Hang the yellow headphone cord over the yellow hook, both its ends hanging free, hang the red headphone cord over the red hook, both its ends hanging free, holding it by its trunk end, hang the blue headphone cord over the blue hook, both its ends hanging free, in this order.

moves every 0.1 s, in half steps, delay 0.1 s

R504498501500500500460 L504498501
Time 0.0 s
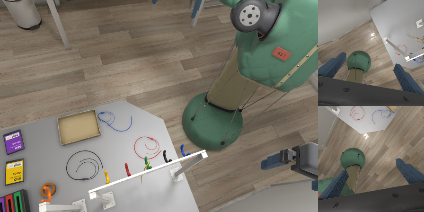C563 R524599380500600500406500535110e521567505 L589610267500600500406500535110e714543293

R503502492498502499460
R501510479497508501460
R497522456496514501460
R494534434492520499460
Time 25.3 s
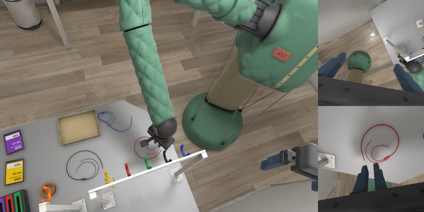C563 R530726313501600499426501568013e494583398 L589610266500600500406500535110e714543293

R522530480501494503500
R512512491
L502496505
R502496501
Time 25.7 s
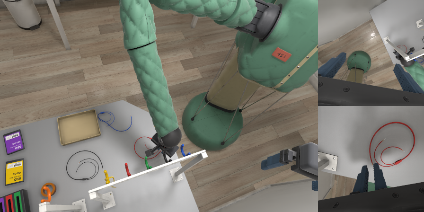C563 R533731310500600500425500566013e496585391 L589610267500600500406500535110e714543293

hold
L504498499
L504498499
hold
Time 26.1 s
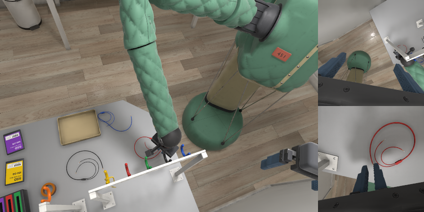C563 R533731310500600500425500566013e496585391 L589610267500600500406500535110e714543293

R502498501
hold
hold
R501496503
hold
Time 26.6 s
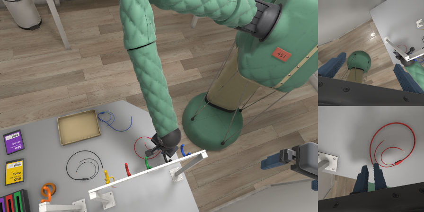C563 R533731309500600500425500566013e496585391 L589610267500600500406500535110e714543293

R502502501
R502514501
R502528501
R502538501
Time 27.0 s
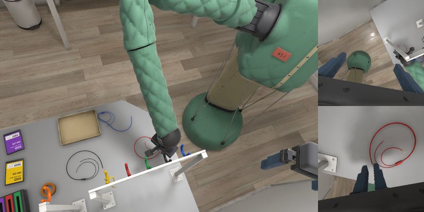C563 R533734310500600500425500566013e496587389 L589610267500600500406500535110e714543293

R502538501
R503530503
R503520503
R503512503
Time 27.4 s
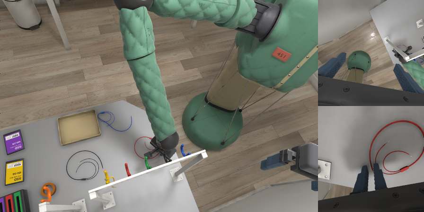C563 R533742310500600500425500566013e496591385 L589610267500600500406500535110e714543293

R502504501
R502502501
hold
R502502501500500500486
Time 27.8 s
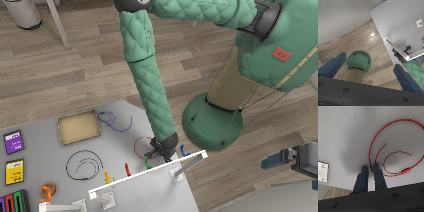C563 R533743310499600500425500566013e496591384 L589610267500600500406500535110e714543293

hold
hold
hold
hold
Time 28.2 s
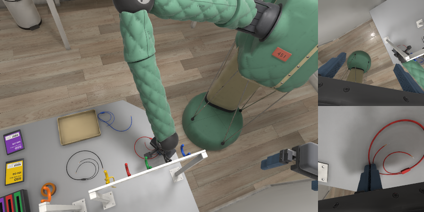C563 R532743310499600500425499566002e497591384 L589610267500600500406500535110e714543293

hold
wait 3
R499484502497502497500
R495462502492504493500
R489434502486508491500
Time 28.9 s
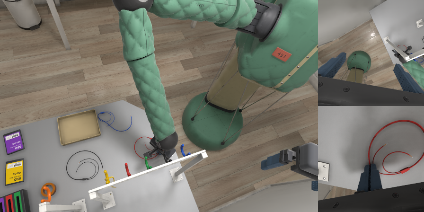C563 R532740309502600498426503567002e495591389 L589610266500600500406500535110e714543293

R482414502484512490500
R477400500483512489500
R472394501481512487500
R470394500479514486500
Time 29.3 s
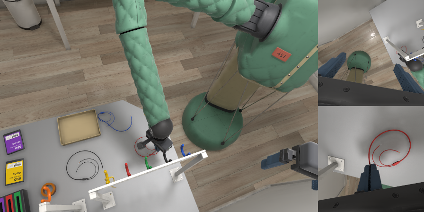C563 R527720310509598484433518572002e489588413 L589610267500600500406500535110e714543293

R469392497479514486500
R467392497479514486500
R465392496479514486500
R463392491479514486500
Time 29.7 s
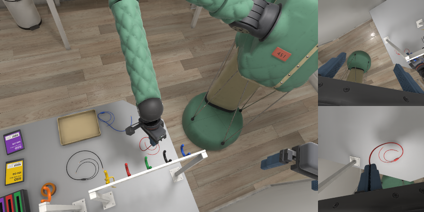C563 R519698309517593468443536574002e485594440 L589610267500600500406500535110e714543293

R460392486479514486500
R458396481478516484500
R454398475478516484500
R451402470478514486500
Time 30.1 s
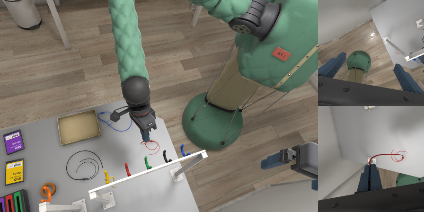C563 R509675304523584452457553573002e484603455 L589610267500600500406500535110e714543293

R448404467479514488500
R445402463478516486500
R446402461478514486500
R457414459481512489500
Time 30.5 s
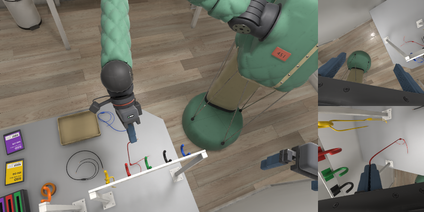C563 R497655296525573437470568567002e484606458 L589610267500600500406500535110e714543293

R469426455484510490500
R490450458491506495500
R506472466496504499500
R511488483
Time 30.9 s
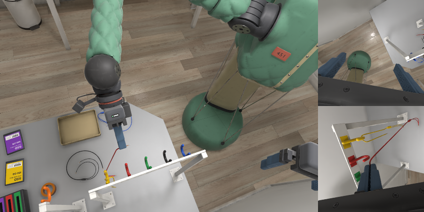C563 R493645288525567431477574563002e485600453 L589610267500600500406500535110e714543293

hold
hold
hold
hold
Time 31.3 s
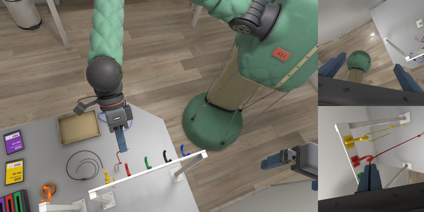C563 R494644287525567430477574563002e485599452 L589610267500600500406500535110e714543293

hold
R506496500
hold
R506496502
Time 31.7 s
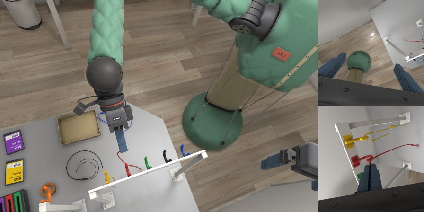C563 R494644286525567430477574563002e485599452 L589610267500600500406500535110e714543293

hold
hold
hold
hold
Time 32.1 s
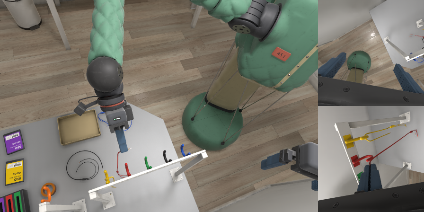C563 R494644287525567430477574563002e485599452 L589610267500600500406500535110e714543293

hold
hold
hold
hold
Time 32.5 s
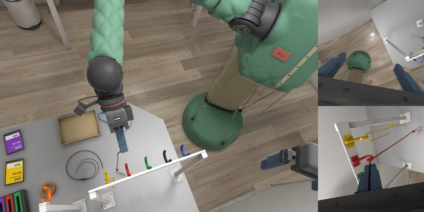C563 R494644286525567430477574563002e485599452 L589610267500600500406500535110e714543293

hold
hold
hold
hold
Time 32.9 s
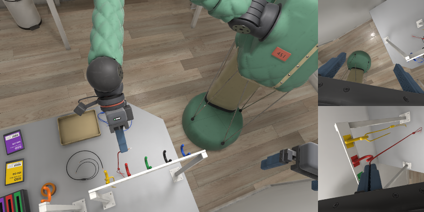C563 R494644287525567430477574563002e485599452 L589610267500600500406500535110e714543293

hold
hold
hold
hold
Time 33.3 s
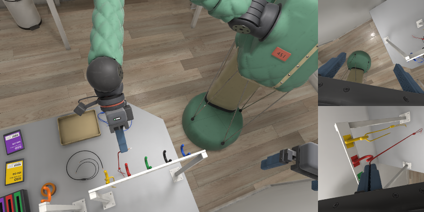C563 R494644287525567430477574563002e485599452 L589610267500600500406500535110e714543293

hold
hold
hold
hold
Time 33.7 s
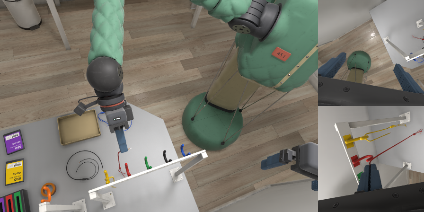C563 R494644287525567430477574563002e485599452 L589610267500600500406500535110e714543293

hold
hold
hold
hold
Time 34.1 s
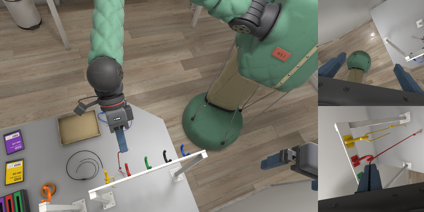C563 R494644287525567430477574563002e485599452 L589610267500600500406500535110e714543293

hold
hold
hold
hold
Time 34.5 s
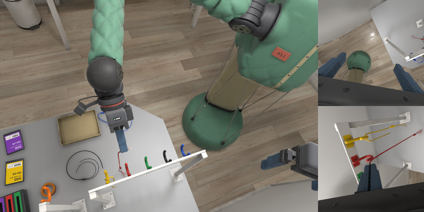C563 R494644287525567430477574563002e485599452 L589610267500600500406500535110e714543293

hold
hold
hold
hold
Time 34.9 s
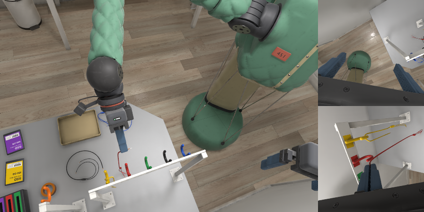C563 R494644287525567430477574563002e485599452 L589610267500600500406500535110e714543293

hold
hold
hold
hold
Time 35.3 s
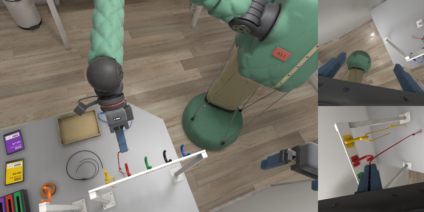C563 R494644287525567430477574563002e485599452 L589610267500600500406500535110e714543293

hold
hold
hold
hold
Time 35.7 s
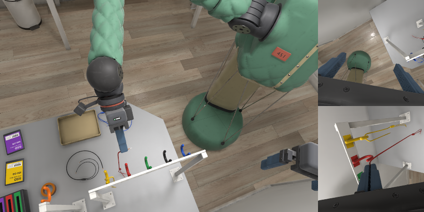C563 R494644287525567430477574563002e485599452 L589610267500600500406500535110e714543293

R509496486
R517496470
R527498454
R535500451 L504498499
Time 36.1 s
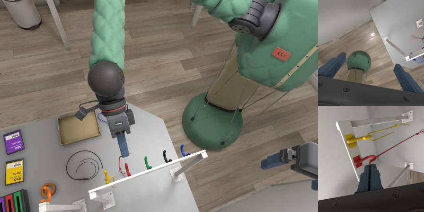C563 R497645281525567430477574563002e486594446 L589610267500600500406500535110e714543293

R542514471499496504500
R543532498495492509500
R529556513493484514500
R512570513493480521500 L502494507
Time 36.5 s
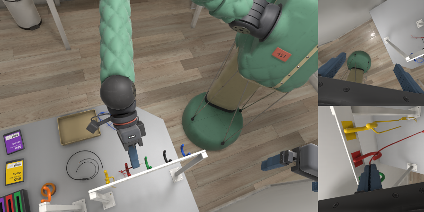C563 R504652277525567430469574560002e486593442 L589610267500600500406500535110e714543293

R503578510491476524500
R501574509491476526500 L503500499
R500568513491476524500
R501564515491476526500
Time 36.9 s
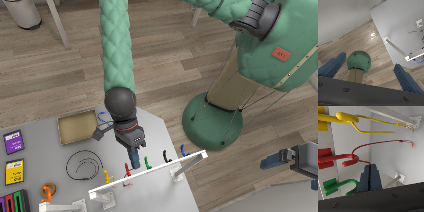C563 R503668279525567430446570547002e483601441 L589610267500600500406500535110e714543293

R498558516491476526500
R498558518491476524500
R498562518493476525500 L503496503
R496558516493478525500
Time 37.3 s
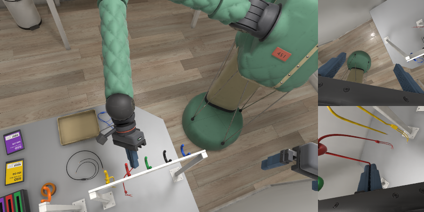C563 R503682282525567430427561531002e482608443 L589610267500600500406500535110e714543293

R498546512493480521500
R501534509495484515520
R502516505
R503502503
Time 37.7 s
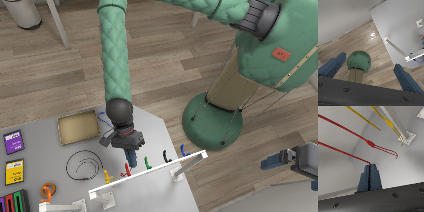C563 R502690284526567430418553520006e481613443 L589610267500600500406500535110e714543293

R503496503499500502500
hold
hold
hold
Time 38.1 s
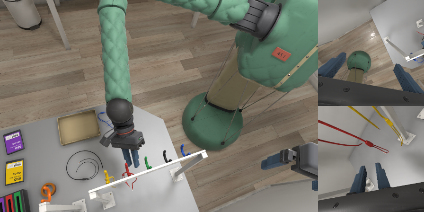C563 R502690284525567430417552520022e481613443 L589610267500600500406500535110e714543293

hold
hold
hold
hold
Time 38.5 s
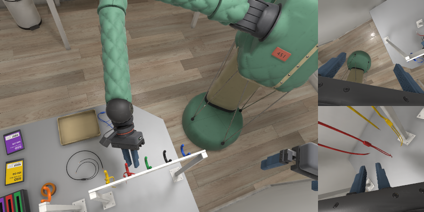C563 R501690284525567430417552520022e481613443 L589610267500600500406500535110e714543293

hold
R498492518
R491488537500500500503
R481492559503494503500
